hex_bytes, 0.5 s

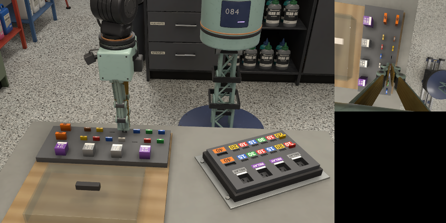R -126 598 858, 0 100 0, 7 0 100, 4. Base. Camera 659, 0 55 84, 100 0 0

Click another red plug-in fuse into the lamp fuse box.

3C17B762F8037ED757FFF800800800
